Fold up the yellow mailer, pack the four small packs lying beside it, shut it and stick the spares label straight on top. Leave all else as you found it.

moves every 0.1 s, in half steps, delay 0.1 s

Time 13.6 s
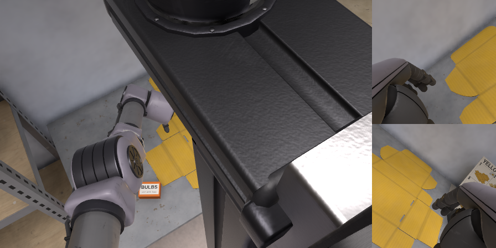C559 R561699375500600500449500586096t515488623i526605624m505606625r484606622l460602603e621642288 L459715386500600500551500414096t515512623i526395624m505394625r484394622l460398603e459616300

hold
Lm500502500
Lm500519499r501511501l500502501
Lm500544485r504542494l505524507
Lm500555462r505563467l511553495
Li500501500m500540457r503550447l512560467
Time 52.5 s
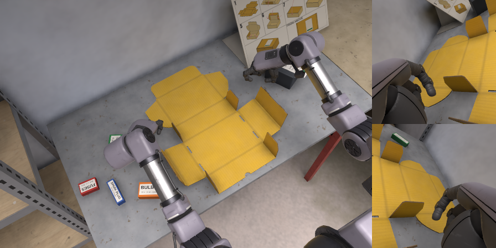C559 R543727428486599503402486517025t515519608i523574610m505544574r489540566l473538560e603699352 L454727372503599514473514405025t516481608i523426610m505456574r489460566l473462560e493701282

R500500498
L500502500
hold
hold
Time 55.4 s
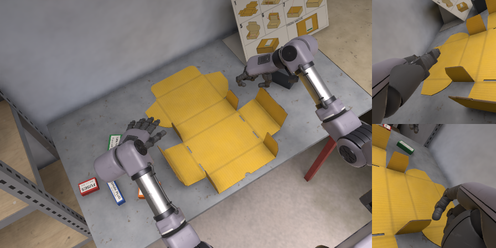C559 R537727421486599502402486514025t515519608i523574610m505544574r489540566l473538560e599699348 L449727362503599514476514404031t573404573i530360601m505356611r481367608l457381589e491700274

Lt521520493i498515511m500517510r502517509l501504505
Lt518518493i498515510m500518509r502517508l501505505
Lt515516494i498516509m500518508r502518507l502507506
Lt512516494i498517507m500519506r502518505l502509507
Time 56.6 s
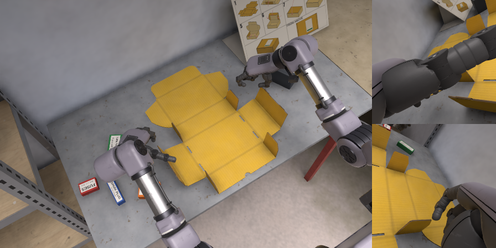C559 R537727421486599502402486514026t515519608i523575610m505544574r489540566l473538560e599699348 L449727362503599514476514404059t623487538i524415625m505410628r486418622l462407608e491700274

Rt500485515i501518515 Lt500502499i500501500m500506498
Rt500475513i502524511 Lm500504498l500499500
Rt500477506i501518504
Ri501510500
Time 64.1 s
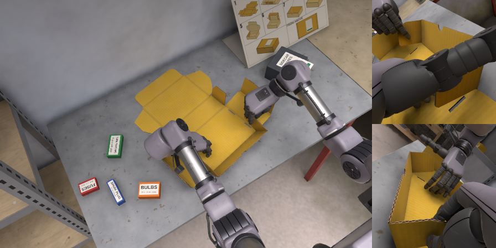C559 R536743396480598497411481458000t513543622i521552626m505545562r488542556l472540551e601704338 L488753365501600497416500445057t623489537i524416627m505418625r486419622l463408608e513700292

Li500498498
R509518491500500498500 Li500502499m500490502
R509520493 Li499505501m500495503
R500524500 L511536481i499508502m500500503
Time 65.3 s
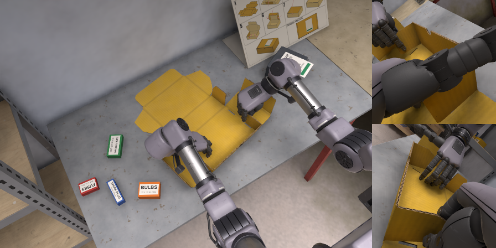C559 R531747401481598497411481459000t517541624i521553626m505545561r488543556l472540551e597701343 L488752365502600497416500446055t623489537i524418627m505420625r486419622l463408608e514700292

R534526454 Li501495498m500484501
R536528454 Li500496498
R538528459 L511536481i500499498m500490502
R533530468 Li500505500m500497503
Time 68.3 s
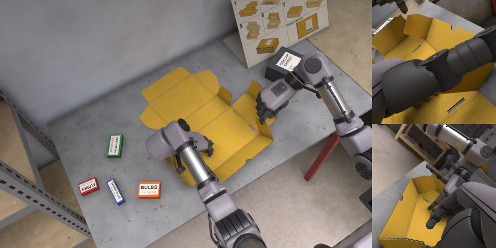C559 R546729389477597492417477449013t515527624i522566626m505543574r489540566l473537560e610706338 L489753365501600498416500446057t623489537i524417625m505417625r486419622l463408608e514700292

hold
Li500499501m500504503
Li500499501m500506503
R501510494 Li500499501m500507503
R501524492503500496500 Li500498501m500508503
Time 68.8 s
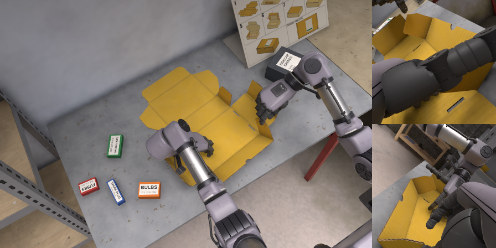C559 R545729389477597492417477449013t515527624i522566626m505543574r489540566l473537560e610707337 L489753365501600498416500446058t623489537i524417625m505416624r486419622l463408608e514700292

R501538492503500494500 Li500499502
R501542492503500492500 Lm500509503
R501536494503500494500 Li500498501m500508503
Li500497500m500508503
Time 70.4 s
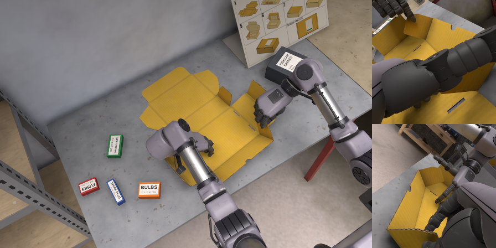C559 R545736389482598495416482449000t515534624i521555626m505543574r489540566l473537560e607707335 L489753365502600498416500446058t623489537i524414626m505417625r486419622l463408608e514700292

R501500492t500504500i500495500 Li499510499m500504503
R501500492t500504500 Li499511499m500503503
Rt500501500 Lm500502503
R501500494t501505498i500493497m500500499r500500499l500500499 Li500505499m500502503
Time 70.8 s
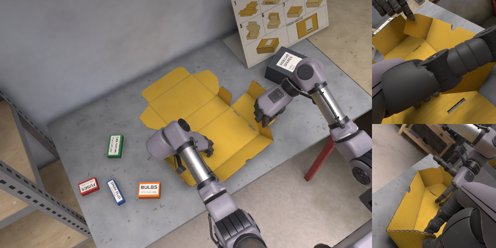C559 R545735388481598495416482449000t515536625i521552626m505543574r489540566l473537560e607707335 L489753365501600498416500446055t623489537i523421625m505417624r486419622l463408608e514700292

Rt501512496i499487494m500500497r500500497l500500497 Li500499500m500502503
R498506498t502517494i499484492 Li500495501
R496514501t502517494m500500497r500500497l500500497 Li501490501m500503503
R489518507m500500497r500500497l500500498 Li501489500m500505503
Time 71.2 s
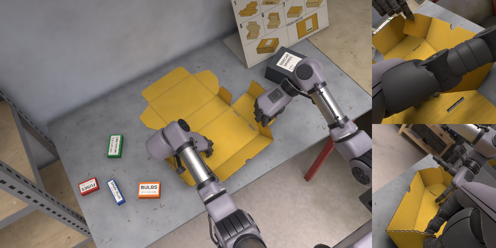C559 R545736389481598495416481449000t515538624i521550625m505543571r489540563l473537557e607707335 L489753365501600498416500446057t623489537i524420625m505414624r486419622l463408608e514700292

R485522510i499484493m500500497l500500498 Li501486500m500507503
R477524519m500500497r500500497l500500498 Li501485499m500508503
R474528525 Li501489499m500509503
R472528528t503512496m500500497r500501497l500501498 Li500499500
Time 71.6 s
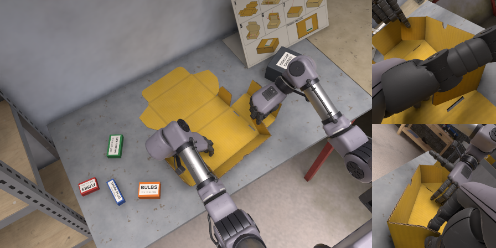C559 R541738393481598495416481449000t514540623i521552626m505544568r489540560l473537554e604705338 L489753365501600498416500446063t623489537i525407625m505415624r486419622l463408608e514700292

R472532527 Li499508501m500509503
R477534523i499482491m500500497r500501498l500501498 Li499510501
R481534520 Li499514501
R489524509 Li498518500m500508503
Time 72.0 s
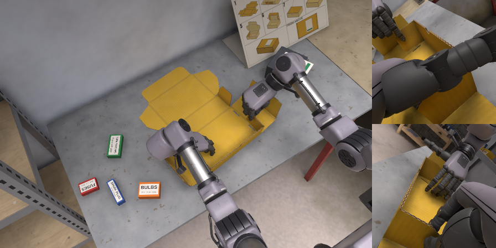C559 R535743400482598494416481449000t515539624i521550625m505544564r488542557l473539552e598701345 L490753365501600498416500446061t623489537i525408625m505417624r486419622l463408608e514700292

R496512499t503515494i499483492m500501499r500501499l500501499 Li498518500
R499508496 Lm500506503
Lm500503503
Rt501513495l500501500 Lm500501503
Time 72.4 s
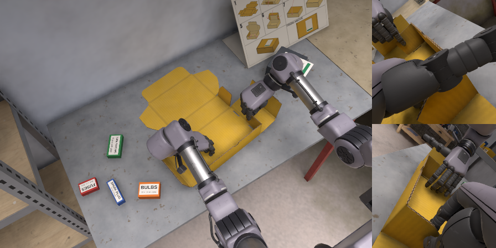C559 R535745401482598495416482449000t516539623i521551625m505544563r488542556l472539551e597699346 L490753366502600498416500446057t623489537i524413625m505419624r486419622l463408608e514700292

Lm500498503
R504506488500504500500 Lm500496503
R509508481500508500500 Lm500495503
R513508476500510500500 Lm500495503
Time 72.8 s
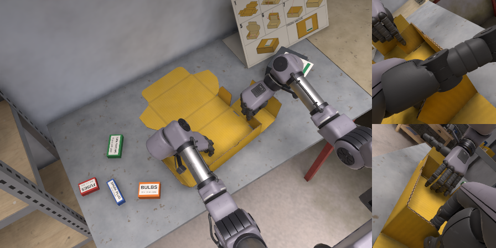C559 R535744400481598495415482450000t514539623i521551625m505544563r488543556l472540551e597700346 L489753365502600498416500446058t623489537i524414625m505417624r486419622l463408608e514700292

R516510472500510498500
R518514468498510498500 Lm500497503
R521516466498510498500t506512496 Lm500498503
R518514474498508500500 Lm500500503
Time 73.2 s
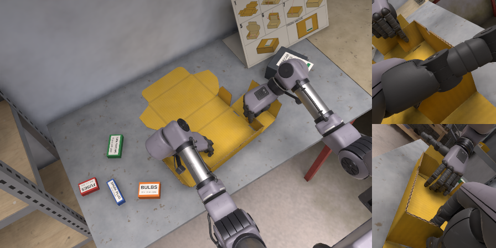C559 R537744397481598498411482457000t512541622i521551625m505544563r488543556l472540551e601704338 L489753365502600498416500446059t623489537i524414625m505416624r486419622l463408608e514700292

Lm500501503
R508514487 Lm500502503
Lm500502503
Rt505509497i499485493 Lm500503503
Rt502503499i499494498
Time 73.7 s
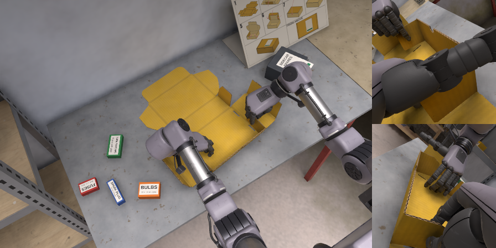C559 R537744396480598498411481459000t512541622i521551625m505544563r488543556l472540551e602705337 L489753365502600498416500446058t623489537i524414625m505417624r486419622l463408608e514700292

R508512487t500499500i500501500 Lm500503503
R506510487
R503504490t500499500
Ri500500499 Lm500502503
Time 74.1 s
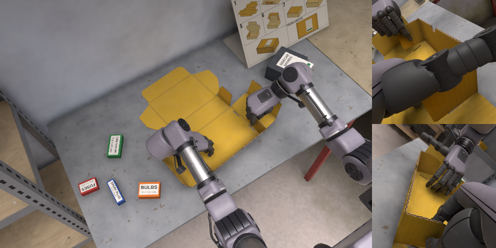C559 R538744396481598498411482459000t512539623i521553626m505545563r488543556l472540551e602705337 L490753365502600498416500446057t623489537i524415625m505418624r486419622l463408608e514700292

R503500492t500498500i500502500
R503478492t501492500i501508499m500500502r500499502l500499502 Lm500501503
R500454498t502487501i501513500m500497505r500499505l501498505
R483448522506496503500m500498509r500499505l501498506 Lm500500503
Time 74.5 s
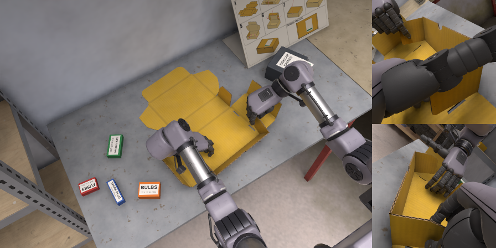C559 R538740396481598498411482459005t513532623i522560625m505544565r488542558l473539553e602705337 L490753365502600498416500446058t623489537i524415625m505417624r486419622l463408608e514700292

R461458549511490508500t502494501r500499506l500499505
R444466567515488512500m500501506r500499505l500499503
R439472575516488514500t501501500r500499504l500500502 Lm500499503
R439486577520492517500t500501500
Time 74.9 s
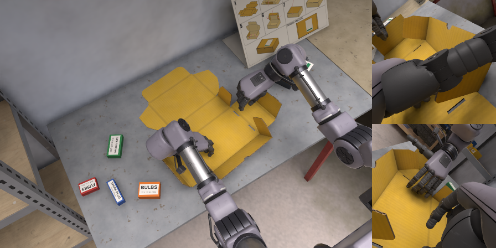C559 R528731409474596505416480450014t515526624i522567625m505543574r489540565l473538559e594696350 L489753365502600498416500446058t623489537i524415625m505417624r486419622l463408608e514700292

R437500576524498519500l500500501
R444516567522500517500
R450524556520502513500
R467542534516504504500 Lm500499503
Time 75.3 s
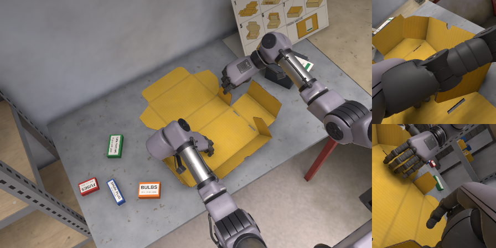C559 R515732426463591519419478446013t515527624i522567625m505543574r489540566l473538559e587685361 L489753365502600498416500446058t623489537i524415625m505417624r486419622l463408608e514700292

R487556508510504497500
R499546494505502495500
R501522492
hold
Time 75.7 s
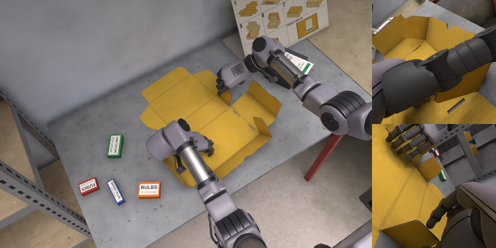C559 R514740428465591524418482446013t515527624i522567625m505543574r489540566l473538559e585682362 L489753365502600498416500446058t623489537i524415625m505417624r486419622l463408608e514700292

R501506492500502500500
hold
hold
R503502494i500499500
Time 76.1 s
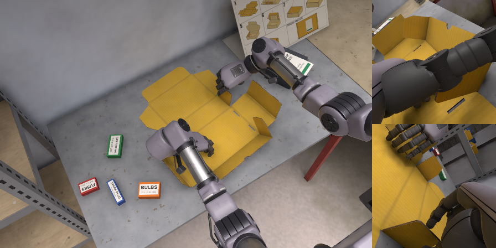C559 R514740428465591524417482447013t515527624i522567625m505543574r489540566l473538559e585682362 L489753365502600498416500446058t623489537i524415625m505417624r486419622l463408608e514700292

R501500494t500504500i499496500
hold
R501500494i499495500
Rt500503500i499495500
R501500492t500503500i499495500
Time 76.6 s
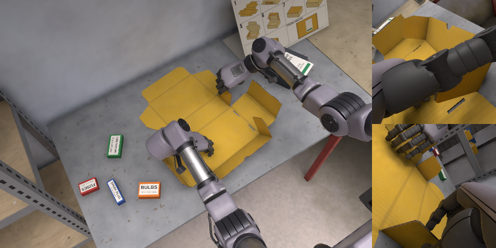C559 R514739428465590524417482447008t515530624i522562626m505543574r489540566l473538559e585682362 L489753365502600498416500446058t623489537i524415625m505417624r486419622l463408608e514700292

R501500492i499495500
Rt500503501i499495500
R501500494t500503501i499495500
R501500494t500504500i499494500
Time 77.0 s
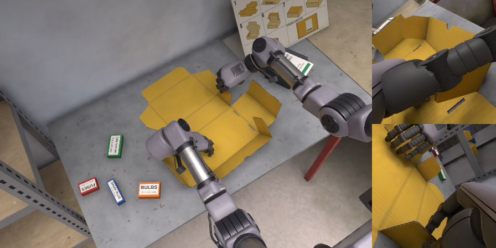C559 R514739428465590524417482447000t515534625i521555626m505543574r489540566l473538559e585683361 L489753365502600498416500446058t623489537i524415625m505417624r486419622l463408608e514700292

R501500494t500506500
R503500492t500506500
R509502481502500502500t501503499i500496499
R516502470505500505500t501508496i499489495m500500498r500500499l500500499
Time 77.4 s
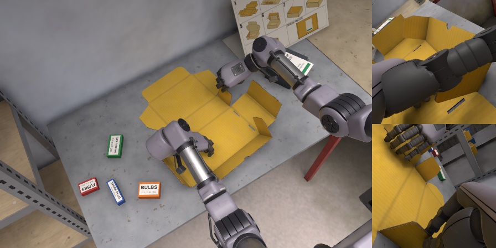C559 R514738428465590524417482447000t515538625i521552626m505543574r489540566l473538559e586685360 L489753365502600498416500446058t623489537i524415625m505417624r486419622l463408608e514700292

R521506463515500512500t502514494i499482492m500500497r500500497l500500497
R521506464522500519500t503517493i499482492m500500497
R523510463525500522500i499484493m500500497r500500497l500500497
R525514461524498519500m500500497r500500497l500500498
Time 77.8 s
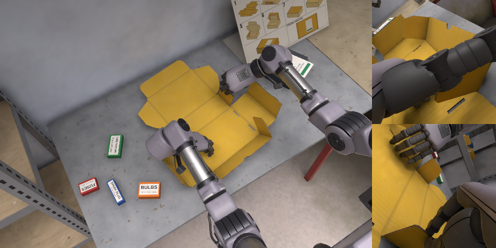C559 R517737423456583535419480445000t513538624i521550625m505543571r489540563l473538557e594697348 L489753365502600498416500446058t623489537i524415625m505417624r486419622l463408608e514700292

R526516457511498508500i499483492m500500497l500500498
R528516455496500497500m500500497r500500497l500500498
R533522452485500488500
R537528451478500483500t507515495m500500497r500501497l500501498
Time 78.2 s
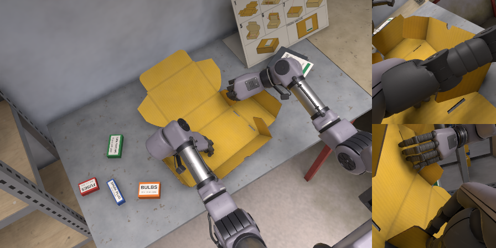C559 R521737417452578540420480444000t512540623i521551626m505543567r489540559l473538554e599703341 L489753365502600498416500446058t623489537i524415625m505417624r486419622l463408608e514700292

R532534454476500481500
R528536457478498483500
R523540463482498485500t506514495m500501498r500501499l500501499
R522540469485500488500 Lm500500503
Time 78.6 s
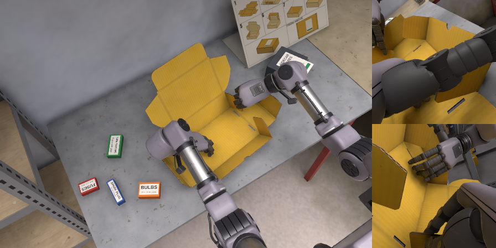C559 R527741410460587530418481446000t513540623i521551626m505543565r488541557l473539553e600704339 L489753365502600498416500446058t623489537i524415625m505417624r486419622l463408608e514700292

R513528478491500493500
Ri499482491m500501499r500501499l500501499
hold
hold
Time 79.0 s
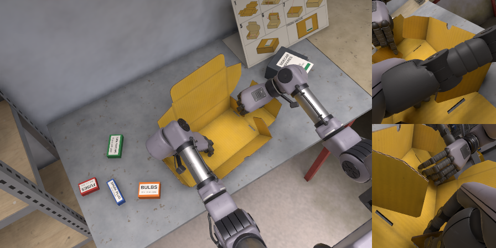C559 R529746407464590525417482447000t514539624i521550625m505545563r488542556l472540551e600704338 L489753365502600498416500446058t623489537i524415625m505417624r486419622l463408608e514700292

R506516485
R508524483
R508522483
hold
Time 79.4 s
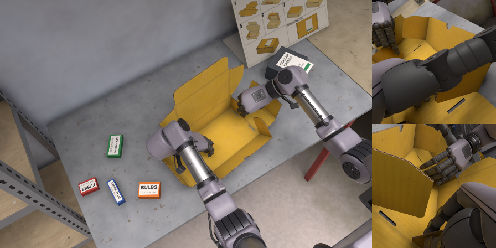C559 R530747406465590525417482447000t514539624i521550625m505545562r488543556l472540551e601705337 L489753365502600498416500446058t623489537i524415625m505417624r486419622l463408608e514700292

hold
L509518477495490503500
R504510488 L521500477503482496500
L535486477508482489500m500500503
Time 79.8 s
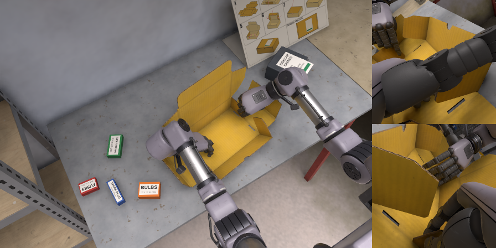C559 R530748406464590525417482447000t514539624i521550625m505545562r488543556l472540551e601705337 L490753364503600499418502442053t623489537i523424625m505417626r486419622l463408608e516703288

L538478485512488484500m500497501
L538480485517492478500m500498499
Rt506515495 L538492475520496474500m500499498
L541500469520500470500
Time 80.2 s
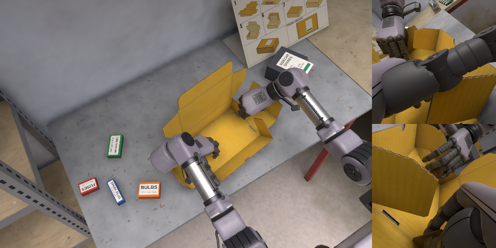C559 R530748405465590525417482447000t514539624i521550625m505545562r488543556l472540551e601705337 L497749362513599508424515437053t623489537i523426625m505415627r486419622l463408608e519706281

L540502471520500470500
L536504475520500472500
L532510476517500476500
L518524488510500485500
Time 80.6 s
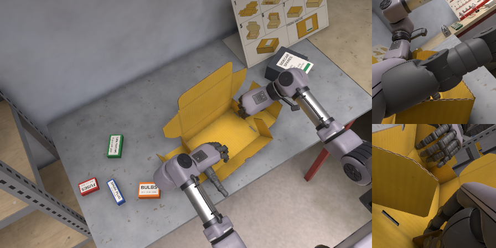C559 R530748405464590525417482447000t514539624i521550625m505545562r488543556l472540551e601705337 L507749356534591524430541441053t623489537i523426625m505415626r486419622l463408608e518710267

L504536499
L490532513
L481522522
L478522525
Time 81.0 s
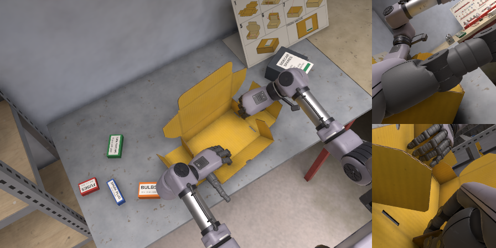C559 R530748405465590525417482447000t514539624i521550625m505545562r488543556l472540551e601705337 L507753357538589527432546443053t623489537i523426625m505415626r486419622l463408608e516709269

L480526528
L482528526
L484530526
L487532524
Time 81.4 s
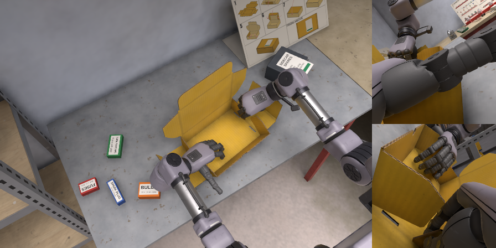C559 R530748405465590525417482447000t515539624i521550625m505545562r488543556l472540551e601705337 L502755363537589525432545442053t623489537i523426625m505415626r486419622l463408608e511707276

L489532523t500498501
L492526511t500495502
L499522504t500493503m500501500
Lt500493503m500502500
